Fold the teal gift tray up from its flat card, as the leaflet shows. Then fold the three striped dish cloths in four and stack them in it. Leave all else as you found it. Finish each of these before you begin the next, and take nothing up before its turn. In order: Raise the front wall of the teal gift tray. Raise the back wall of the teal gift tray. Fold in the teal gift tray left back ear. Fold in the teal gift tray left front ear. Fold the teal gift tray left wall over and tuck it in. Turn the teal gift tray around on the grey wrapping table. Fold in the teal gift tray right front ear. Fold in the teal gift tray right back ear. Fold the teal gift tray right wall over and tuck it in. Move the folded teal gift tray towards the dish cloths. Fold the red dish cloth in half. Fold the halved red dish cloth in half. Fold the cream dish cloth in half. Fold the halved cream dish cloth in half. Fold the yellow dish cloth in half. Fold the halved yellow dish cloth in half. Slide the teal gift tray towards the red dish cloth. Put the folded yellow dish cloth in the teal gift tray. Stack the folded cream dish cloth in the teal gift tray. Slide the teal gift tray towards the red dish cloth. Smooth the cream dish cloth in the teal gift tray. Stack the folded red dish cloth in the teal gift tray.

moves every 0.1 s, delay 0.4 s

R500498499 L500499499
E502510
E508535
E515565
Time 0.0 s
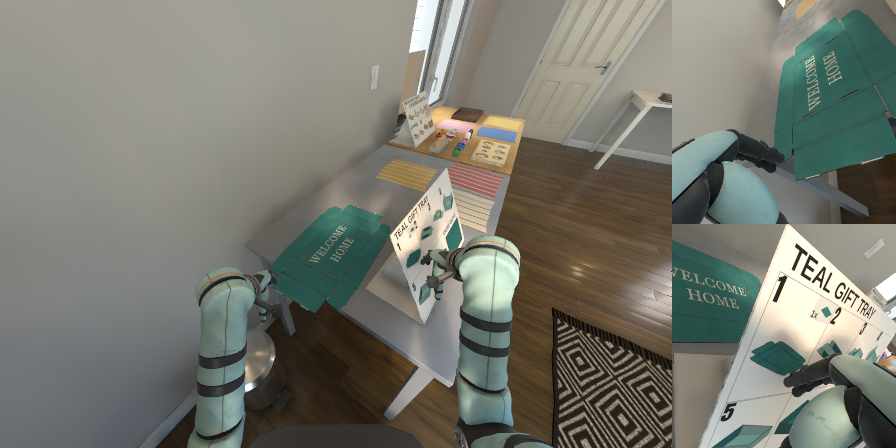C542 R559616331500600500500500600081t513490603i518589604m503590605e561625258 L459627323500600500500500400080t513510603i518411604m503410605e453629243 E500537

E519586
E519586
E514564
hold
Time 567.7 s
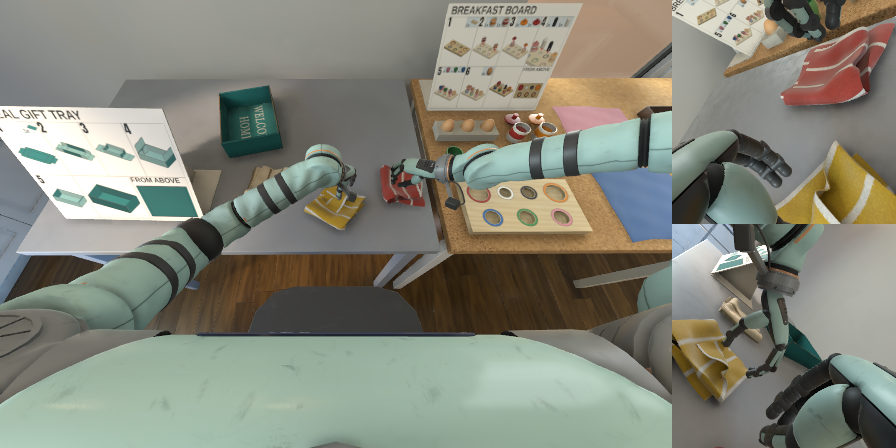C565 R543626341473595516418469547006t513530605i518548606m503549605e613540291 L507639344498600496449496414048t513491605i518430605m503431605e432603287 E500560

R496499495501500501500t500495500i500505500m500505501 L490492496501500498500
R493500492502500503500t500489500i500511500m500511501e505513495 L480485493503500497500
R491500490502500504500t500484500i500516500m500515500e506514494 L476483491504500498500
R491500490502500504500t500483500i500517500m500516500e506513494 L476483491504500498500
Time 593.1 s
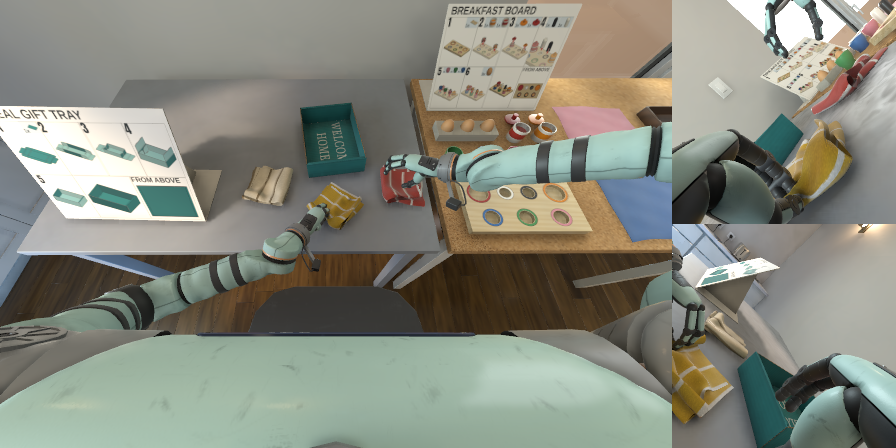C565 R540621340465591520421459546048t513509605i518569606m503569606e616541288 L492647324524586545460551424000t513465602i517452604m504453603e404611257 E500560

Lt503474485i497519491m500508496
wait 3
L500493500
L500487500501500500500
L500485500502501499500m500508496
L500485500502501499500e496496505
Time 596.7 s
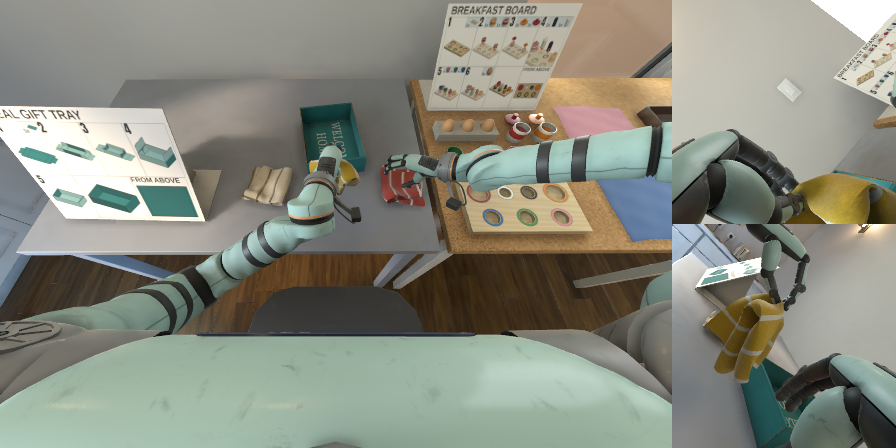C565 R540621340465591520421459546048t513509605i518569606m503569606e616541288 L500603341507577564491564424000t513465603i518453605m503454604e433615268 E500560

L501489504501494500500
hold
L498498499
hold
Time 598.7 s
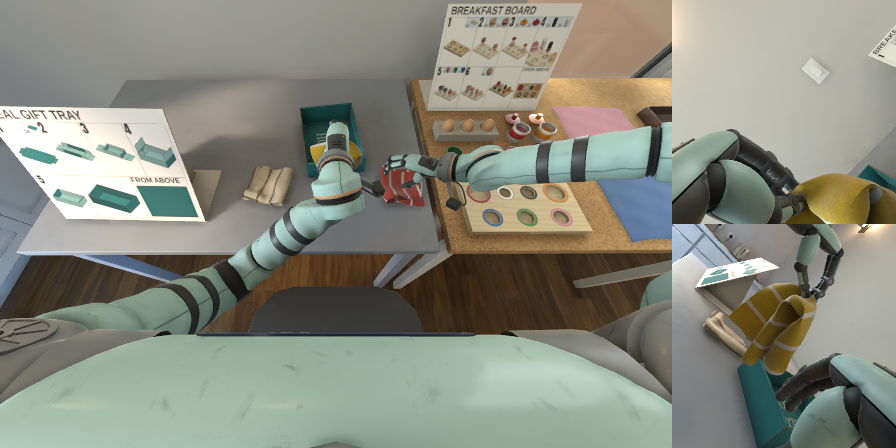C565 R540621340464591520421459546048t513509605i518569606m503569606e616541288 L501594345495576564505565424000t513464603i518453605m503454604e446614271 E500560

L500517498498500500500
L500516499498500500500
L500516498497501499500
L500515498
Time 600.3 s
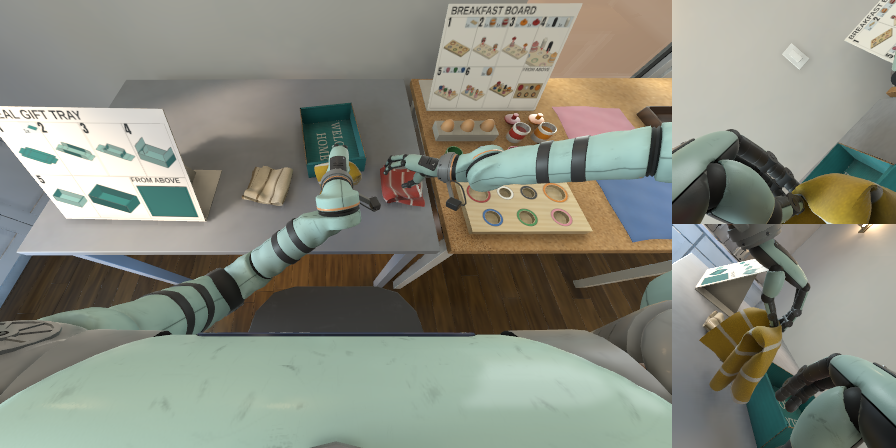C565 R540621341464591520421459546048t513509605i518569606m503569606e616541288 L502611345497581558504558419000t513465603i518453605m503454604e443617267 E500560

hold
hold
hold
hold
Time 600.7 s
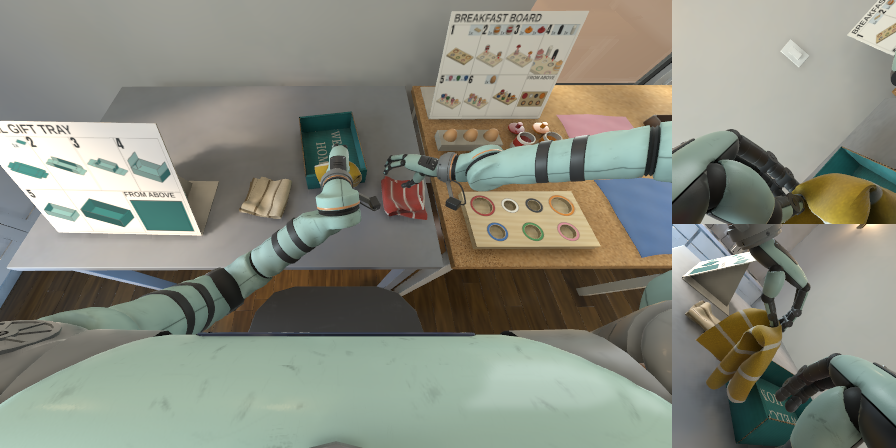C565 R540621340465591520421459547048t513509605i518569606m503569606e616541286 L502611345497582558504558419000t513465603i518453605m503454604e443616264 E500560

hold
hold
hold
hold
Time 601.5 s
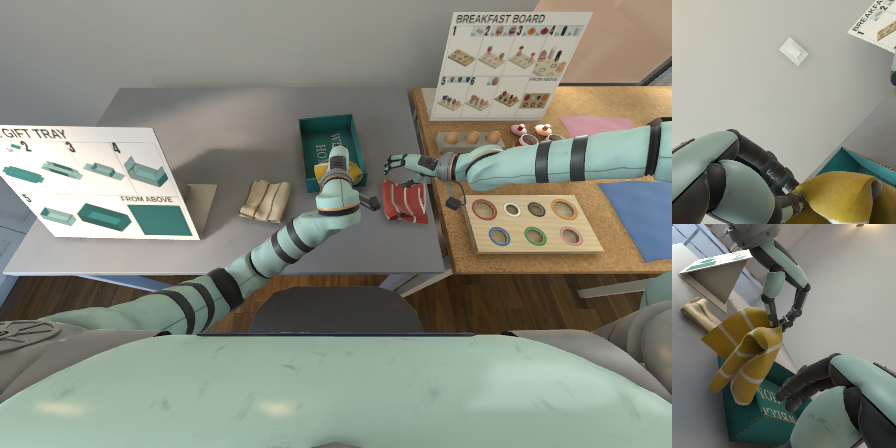C565 R540621340464591520421459546048t513509605i518569606m503569606e616541287 L502611344497581558504558419000t513465603i518453605m503454604e443616266 E500560

hold
hold
hold
hold
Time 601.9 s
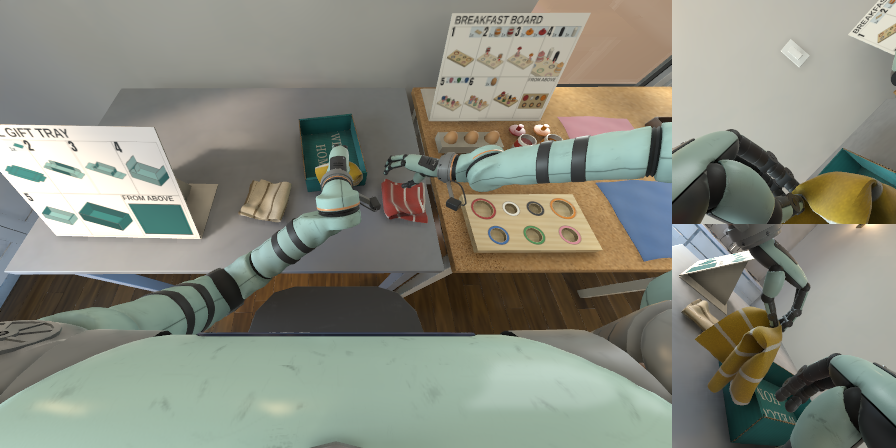C565 R540621341464591520421459546048t513509605i518569606m503569606e616541289 L502611345497581558504558419000t513465603i518453605m503454604e443617267 E500560

hold
hold
hold
hold
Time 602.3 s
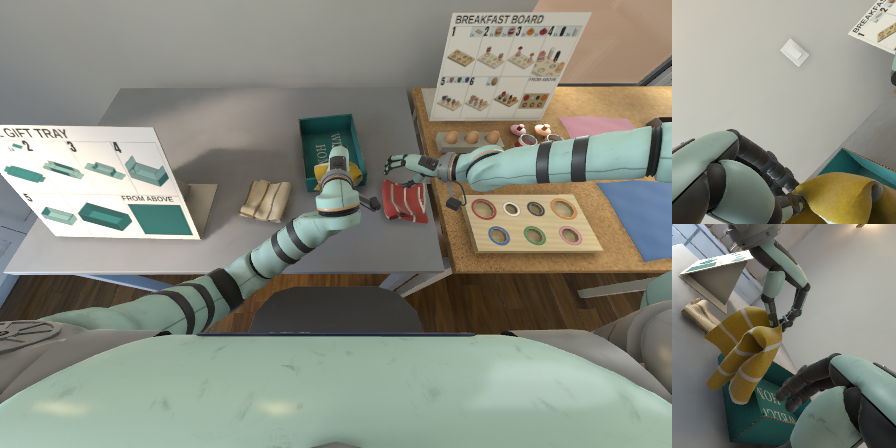C565 R540621340464591520421459546048t513509605i518569606m503569606e616541288 L502611345497581558504558419000t513465603i518453605m503454604e443616267 E500560

hold
hold
hold
hold
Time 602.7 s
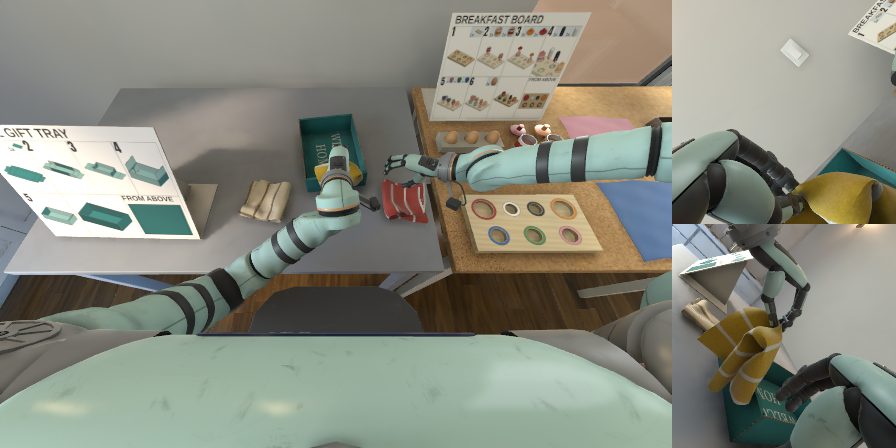C565 R540621340465591520421459546048t513509605i518569606m503569606e616541288 L502611345497581558504558419000t513465603i518453605m503454604e443616267 E500560

hold
hold
hold
hold
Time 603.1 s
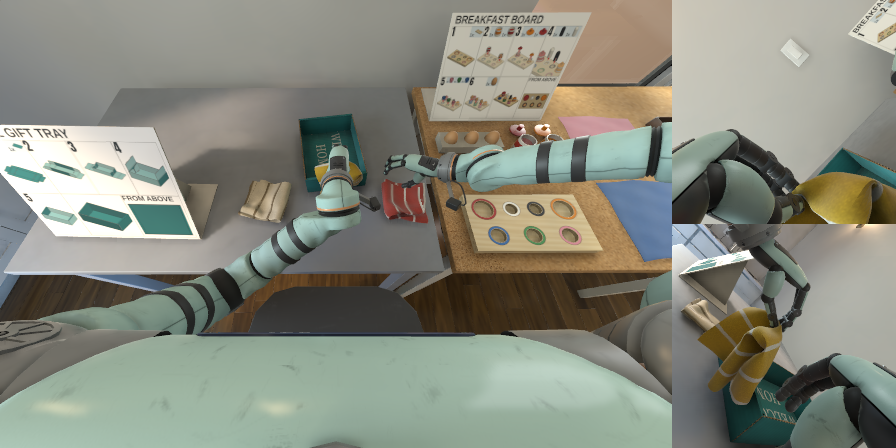C565 R540621340464591520421459546048t513509605i518569606m503569606e616541288 L502611345497581558504558419000t513465603i518453605m503454604e443616267 E500560

hold
hold
hold
hold
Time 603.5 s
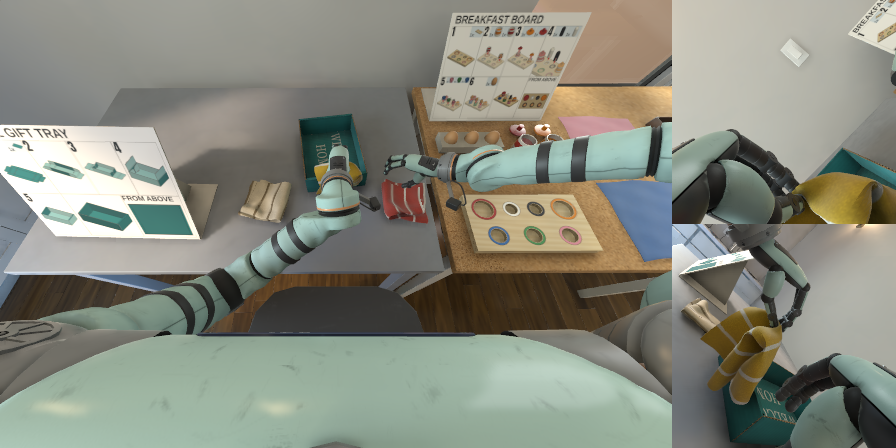C565 R540621340464591520421459546048t513509605i518569606m503569606e616541288 L502611345497581558504558419000t513465603i518453605m503454604e443616267 E500560

hold
hold
hold
L497501508499500500500
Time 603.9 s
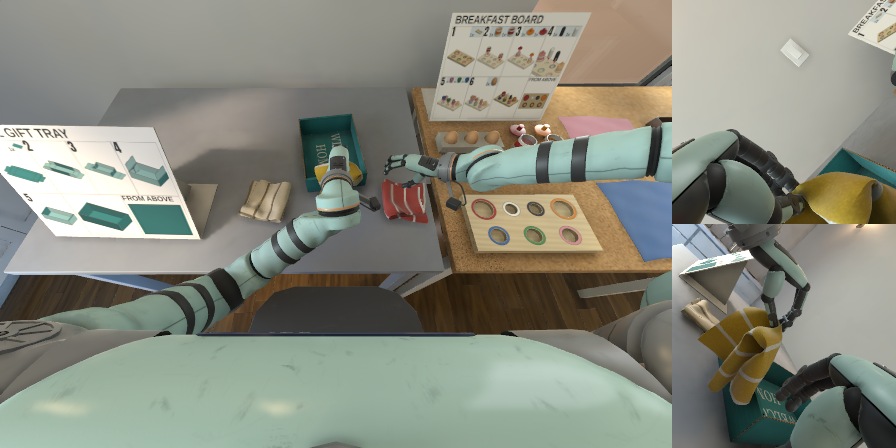C565 R540621340464591520421459546048t513509605i518569606m503569606e616541288 L502611345497581558504558419000t513465603i518453605m503454604e443616267 E500560

L496504518498499500500
L496506521497499500500
L496506520497499499500
L496505518497499499500
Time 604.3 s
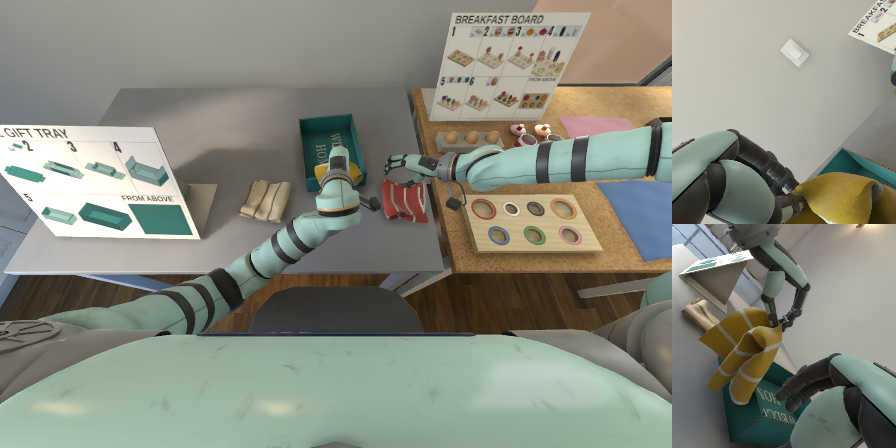C565 R540621340464591520421459546048t513509605i518569606m503569606e616541288 L502611345497581558504558419000t513465603i518453605m503454604e443616267 E500560

L496506516497499500500
L496506516497500500500e499493513
L496506516496500499500e499492514
L497506516496499499500e502492512
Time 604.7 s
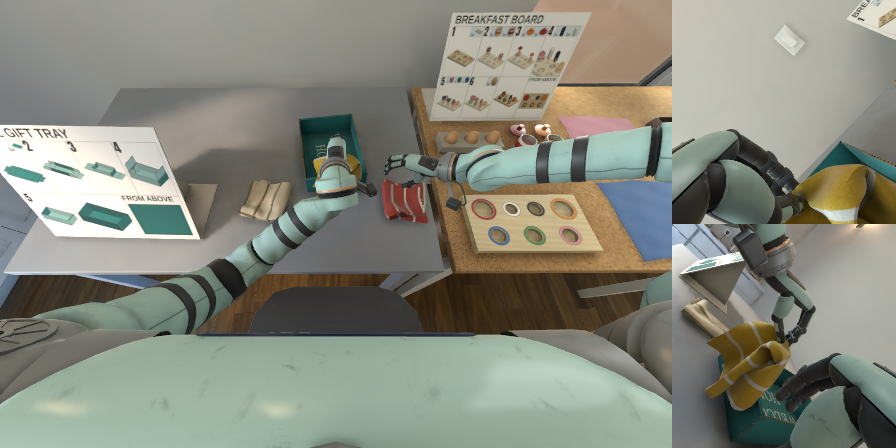C565 R540621340465591520421459546048t513509605i518569606m503569606e616541288 L501615355497584554506554416000t513465603i518453605m503454604e444614272 E500560

L497507515496499500500
L497508515496499500500
L497509514496499499500
L496510514496500499500
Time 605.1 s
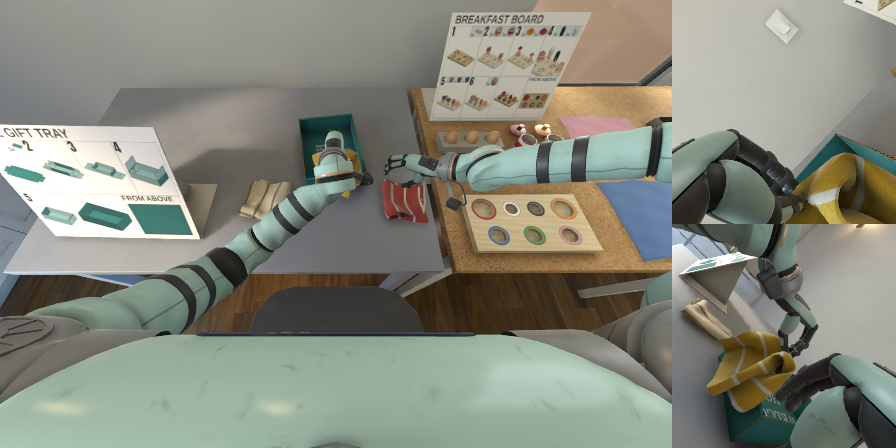C565 R540621340465591520421459546048t513509605i518569606m503569606e616541288 L500619363496587548507549413000t513465603i518453605m503454604e445611277 E500560

L496510514496500499500
L497510514496499499500
L497509513496499500500
L498505507
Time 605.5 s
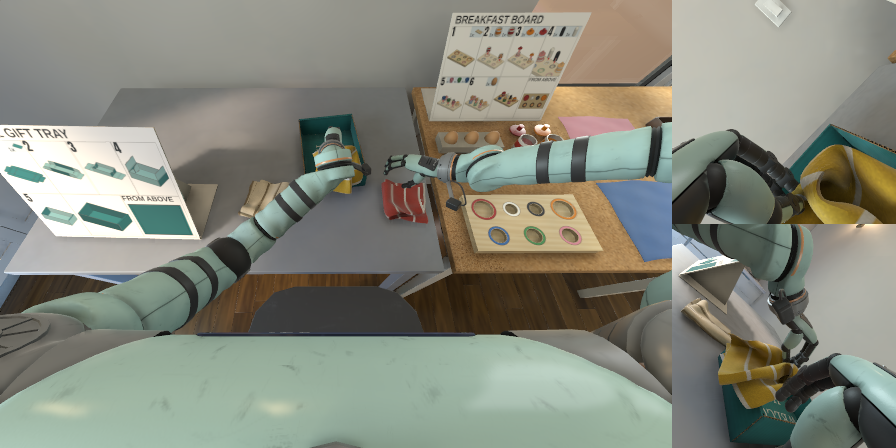C565 R540621340464591520421459546048t513509605i518569606m503569606e616541288 L499624370496590543508543410000t513465603i518453605m503454604e446608282 E500560

hold
hold
hold
hold
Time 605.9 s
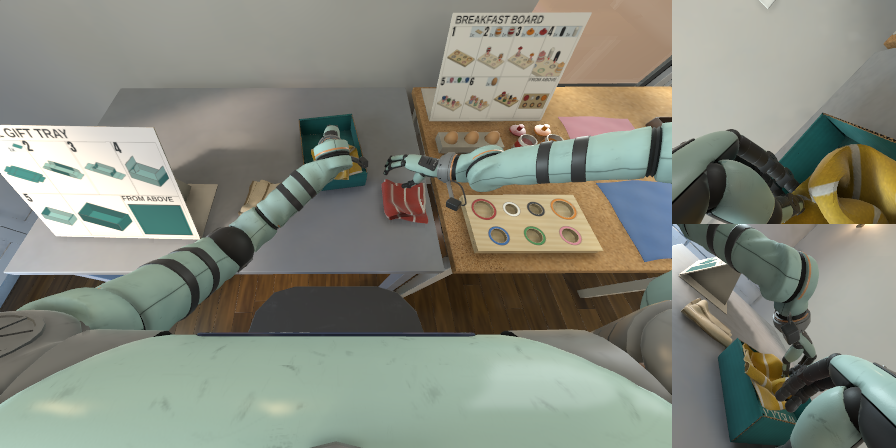C565 R540621340465591520421459546048t513509605i518569606m503569606e616541288 L498628375496593537509538408000t513465603i518453605m503454604e448605285 E500560

hold
hold
hold
hold
hold
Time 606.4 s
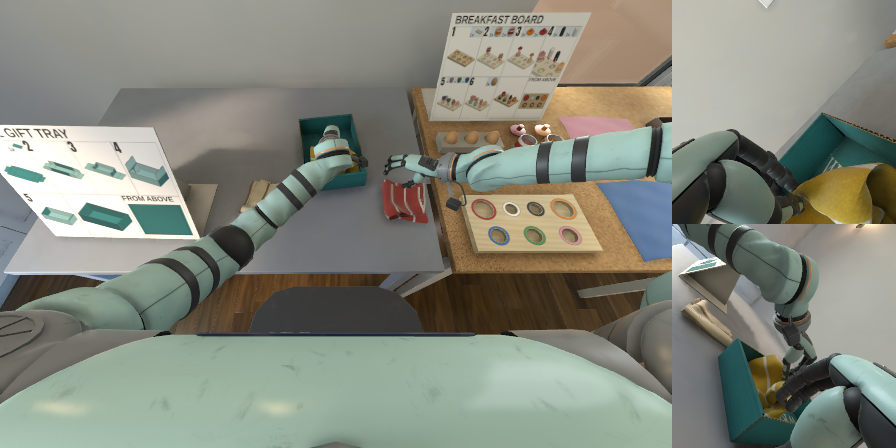C565 R540621340464591520421459546048t513509605i518569606m503569606e616541288 L498628375496593538509538408000t513465603i518453605m503454604e448605285 E500560

hold
L498503506498500499500
L497508513496501499500
L496510516496501500500
L496510515497501499500
L497509515497501499500
L497508514496501499500
L497508512496501499500
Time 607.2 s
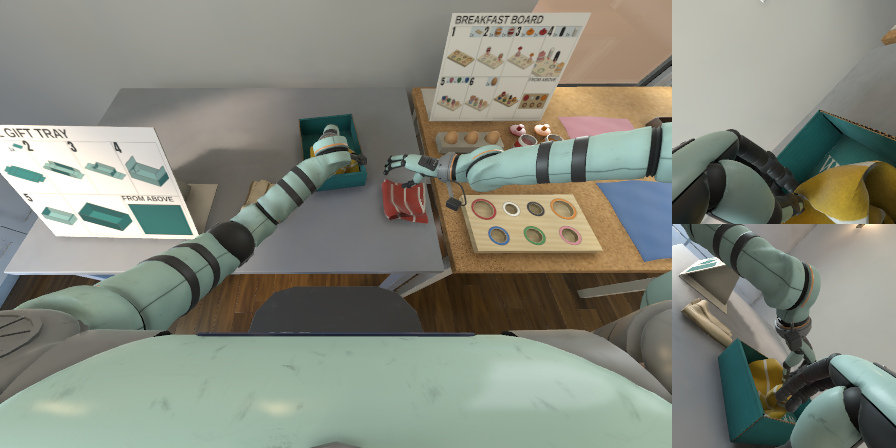C565 R540621340465591520421459546048t513509605i518569606m503569606e616541288 L498630378497594535509535407000t513465603i518453605m503454604e448603287 E500560

L497509510497501500500
L498509508497502500500
L498509508496502500500
L498509509496501499500
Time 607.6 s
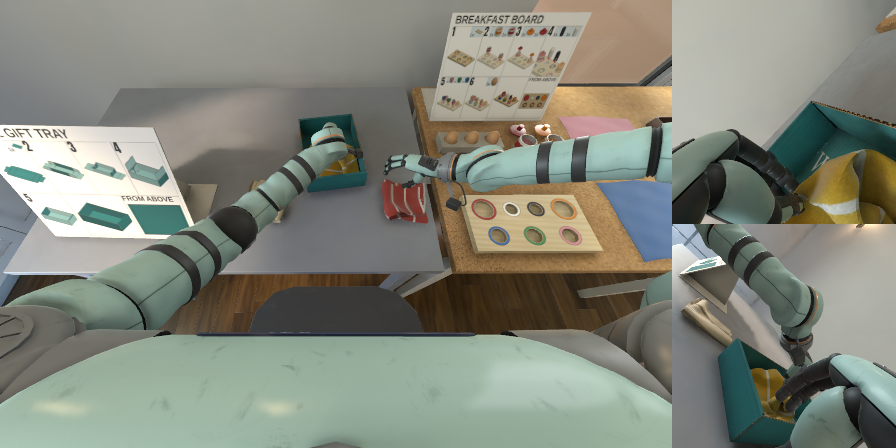C565 R540621340465591520421459546048t513509605i518569606m503569606e616541288 L496636385498596529508529405000t513465603i518453605m503454604e450597292 E500560

L498507508497501499500
L498503504498501500500
hold
hold
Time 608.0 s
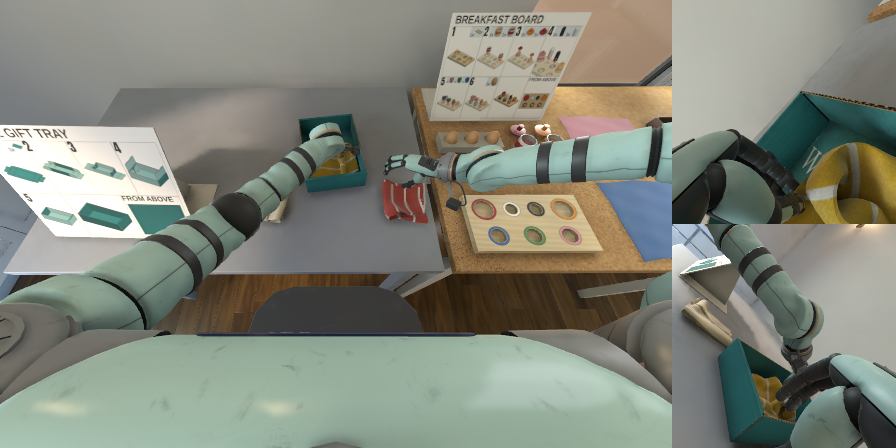C565 R540621340465591520421459546048t513509605i518569606m503569606e616541288 L496641390499597524506524403000t513465603i518453605m503454604e454592296 E500560

hold
hold
hold
L498498497
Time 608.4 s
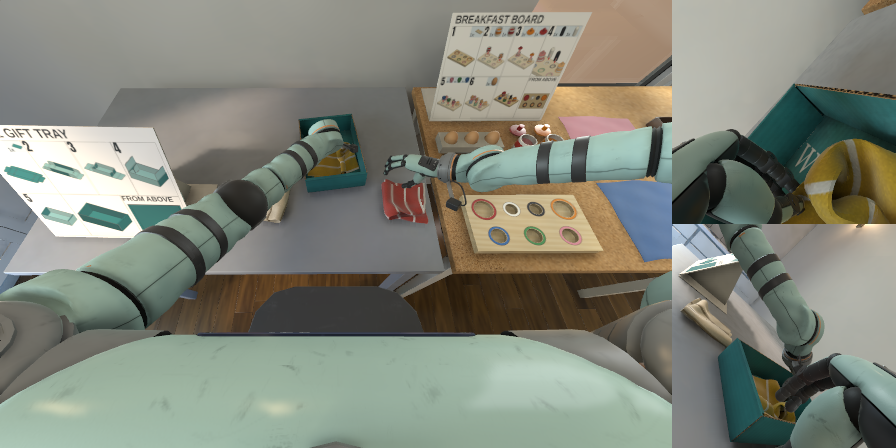C565 R540621340464591520421459546048t513509605i518569606m503569606e616541288 L496644392499598520505520402000t513465603i518453605m503454604e457587299 E500560

hold
hold
hold
L499497498t503476487i499518491m501507497
Lt501492496i499505497m501498500
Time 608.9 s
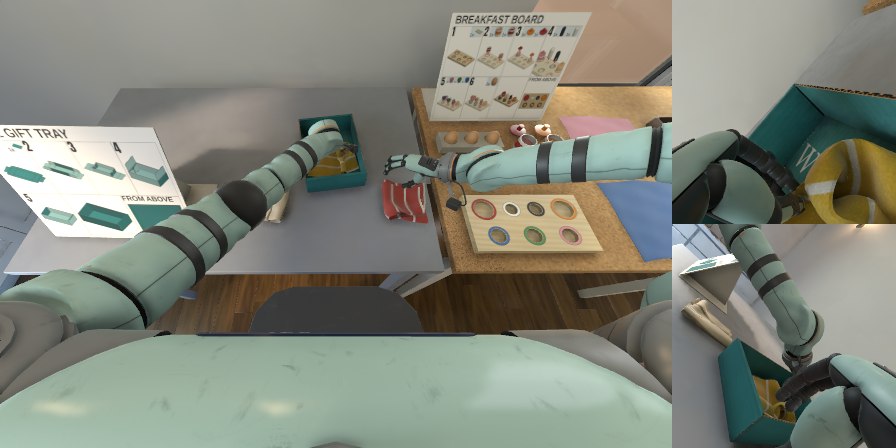C565 R540621340464591520421459546048t513509605i518569606m503569606e616541288 L495643392499598521505521402000t513465603i518453605m503454604e457588299 E500560

L499497498t500512501i500490500m501487501
L499496498t500519501i501485500m501484501
Lt500522502i501483501m500486501
L499497498t500513501i501491500m500493500
Lt500505500m500498500
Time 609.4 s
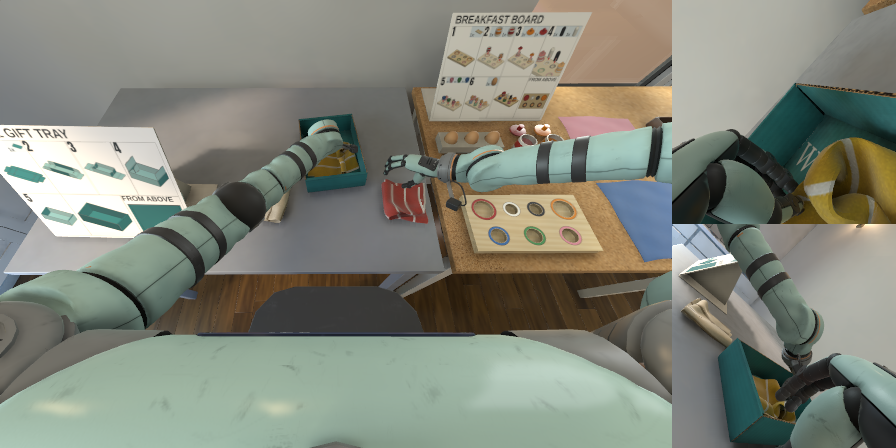C565 R540621340464591520421459546048t513509605i518569606m503569606e616541288 L495643392499598521505521402000t512465603i517453605m503453604e456588299 E500560

L499495499i500501500
L499487498501501500500
L499479497
L499476497500501500500e490500503
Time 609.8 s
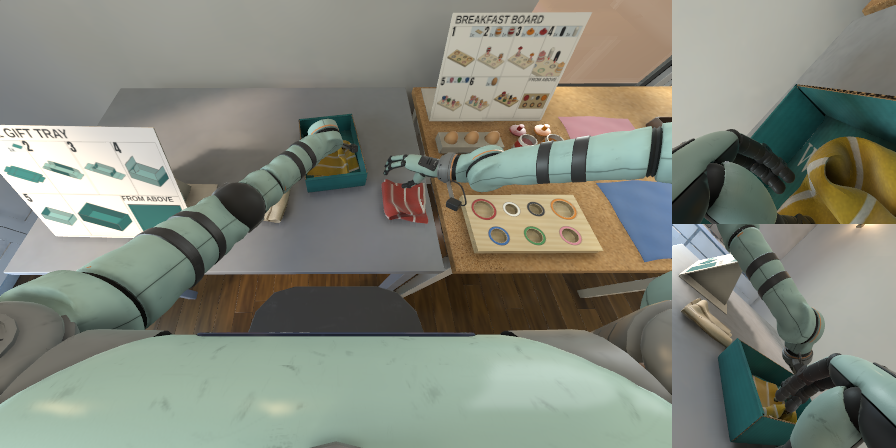C565 R540621340464591520421459546048t513509605i518569606m503569606e616541288 L495643391499598521505521402035t513484604i518437605m504437605e456588298 E500560

L498475497500502500500e489499503
L492476492502505500500
L485478486504507499500
L481479483504508499500
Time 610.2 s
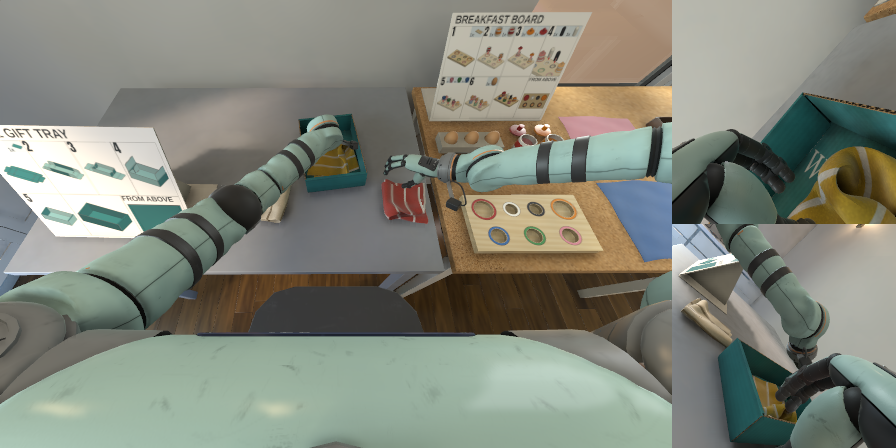C565 R540621340464591520421459546048t513509605i518569606m503569606e616541288 L495638391499598521504521402034t513484604i518438605m504437605e454590298 E500560

L481479483504509500500
L482479483504510500500
L483481485504509500500
L489488491503505500500
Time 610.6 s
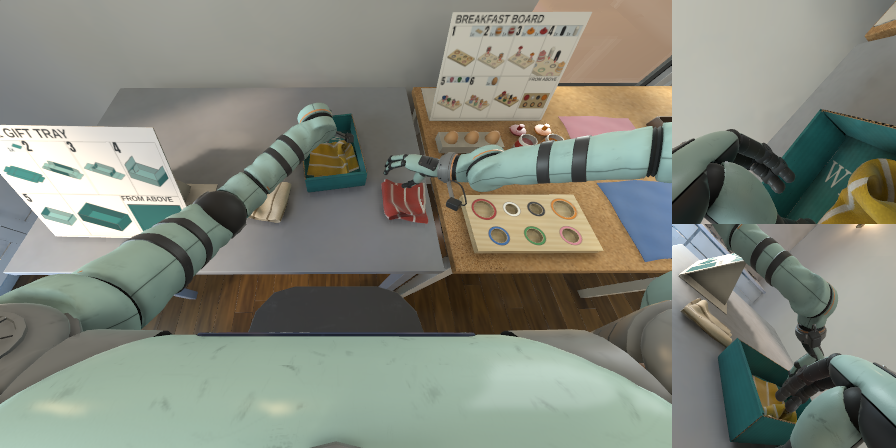C565 R540621340464591520421459546048t513509605i518569606m503569606e616541288 L491627387502597525496525403034t513484604i518438605m504437605e440596295 E500560

hold
L499499499
hold
hold
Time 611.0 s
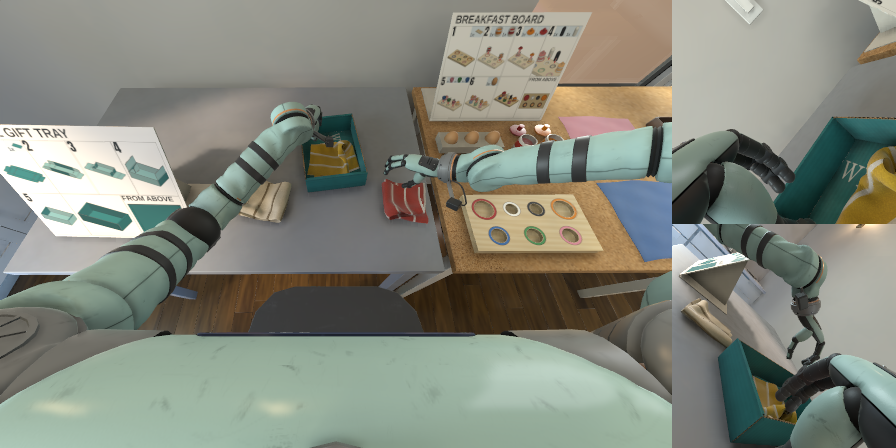C565 R540621340464591520421459546048t513509605i518569606m503569606e616541288 L485618381505595531483531406034t513484604i518438605m504437605e430599291 E500560

hold
hold
hold
hold
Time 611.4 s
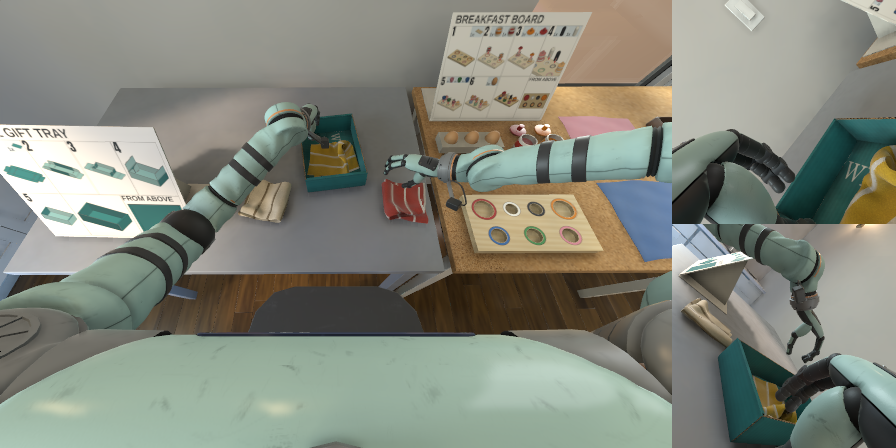C565 R540621340464591520421459546048t513509605i518569606m503569606e616541288 L484618381505595531483531407034t513484604i518438605m504437605e429599291 E500560

L508506498496494500500t500503500i500497500m500497500
L516513496493488500500e527499504
L519515495492487500500e528496506
L519516495492487500500e527493507
L518516495493486500500e530493506
L517515495493487500500
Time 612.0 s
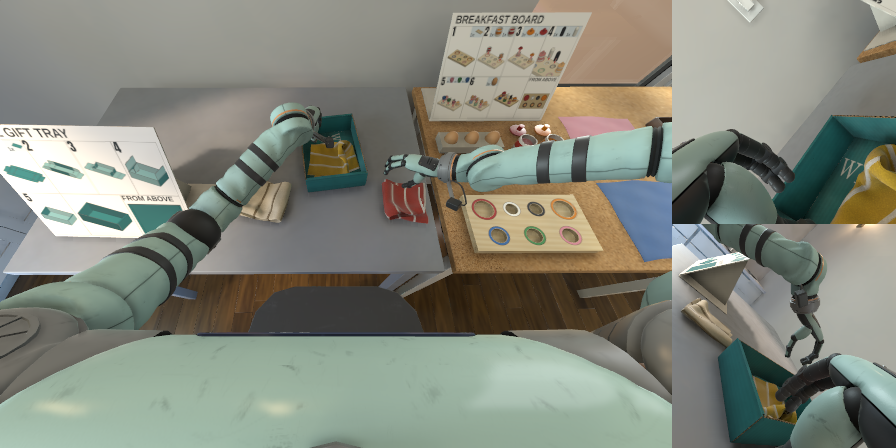C565 R540621340465591520421459546048t513509605i518569606m503569606e617541288 L488622380503597526491526404038t513486604i518436605m504435605e436599292 E500560

L512517496496492500500
L507519498
L504520498500500500500
L504518498
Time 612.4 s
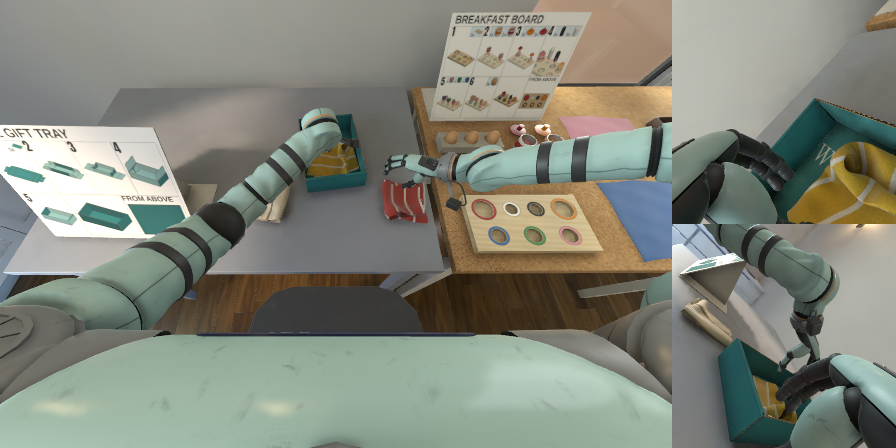C565 R540621340465591520421459546048t513509605i518569606m503569606e616541288 L496630378499599514511514402040t513487604i518435605m504434605e448596294 E500560

L502511499
hold
hold
hold
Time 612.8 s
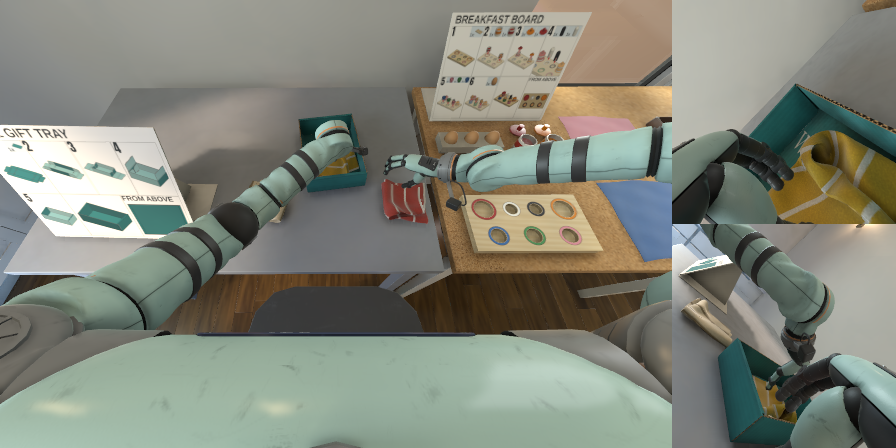C565 R540621340465591520421459546048t513509605i518569606m503569606e616541288 L499638378498599513514513402040t513487604i518435605m504434605e451596293 E500560

L501501498
L503504498
L503505498
L503505498
L504502498
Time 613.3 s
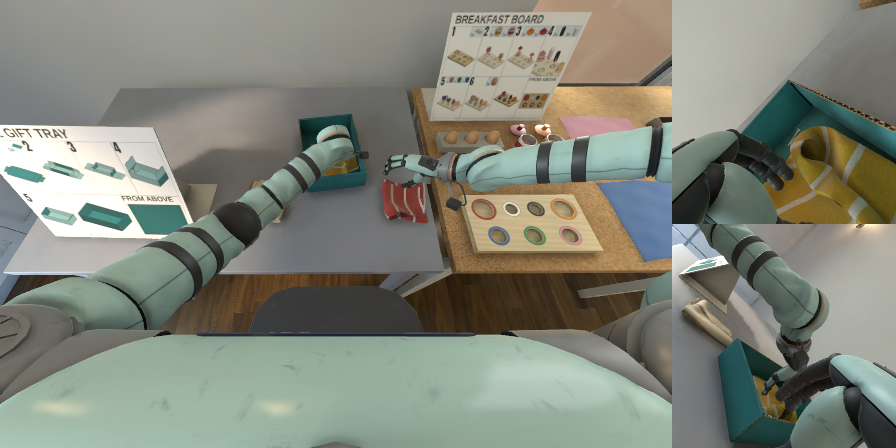C565 R540621340464591520421459546048t513509605i518569606m503569606e616541288 L499640378498599513514514402040t513487604i518435605m504434605e452596293 E500560

L505499499
L506498500
L506498500
L506498499e505493505
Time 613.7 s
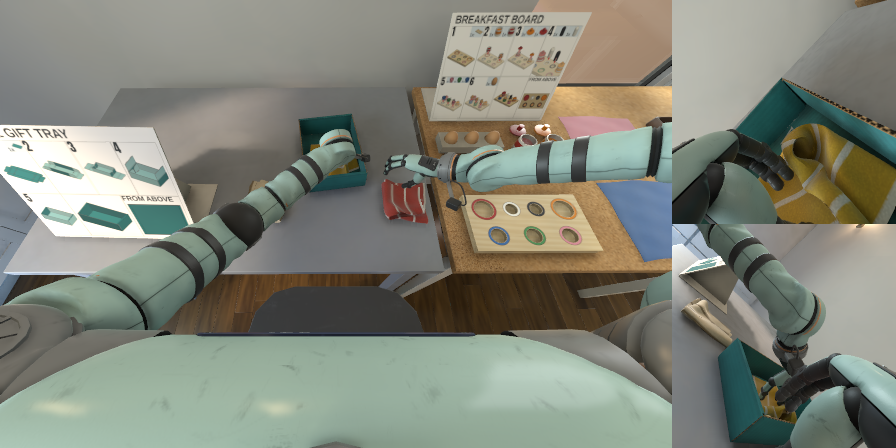C565 R540621340464591520421459546048t513509605i518569606m503569606e616541288 L501643377498599513514514402040t513487604i518435605m504434605e454596293 E500560

L506498499e504492506
L505498500e505492505
L505498500e506492504
L506498499e506492504
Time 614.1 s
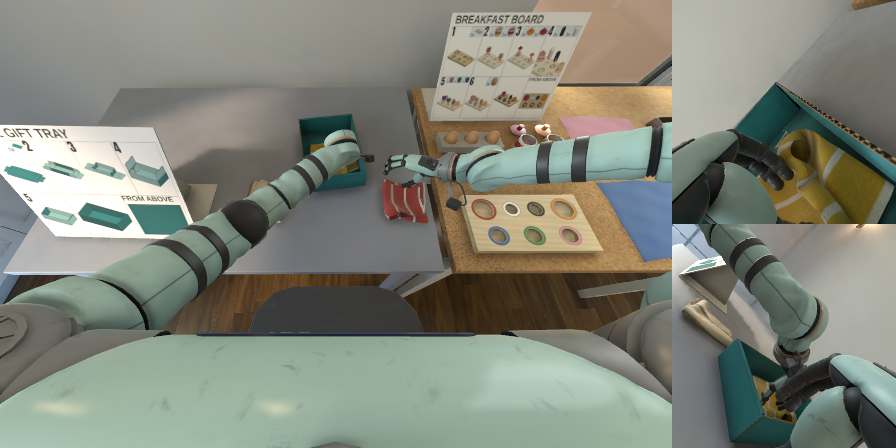C565 R540621340465591520421459546048t513509605i518569606m503569606e616541288 L504643378498599513514514402040t513487604i518435605m504434605e457594293 E500560

L506498499e507492504
L506497500e507491504
L505498500e508491504
L506498500e508491504
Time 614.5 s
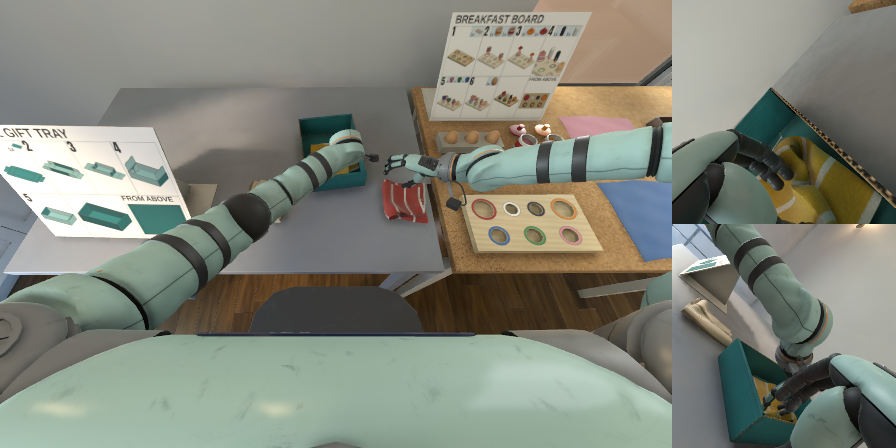C565 R540621340465591520421459546048t513509605i518569606m503569606e616541288 L507643378498599514514514402040t513487604i518435605m504434605e459591296 E500560

L506498499e508491503
hold
hold
hold
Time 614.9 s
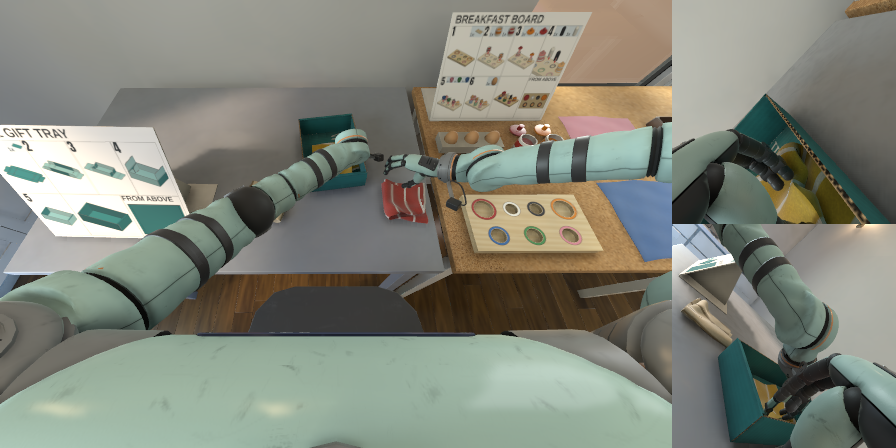C565 R540621340464591520421459546048t513509605i518569606m503569606e616541288 L509643379498599514514514402040t513487604i518435605m504434605e461588297 E500560

L498493499
L497488499
L497486499e492496505
L496484498501501500500e489496506
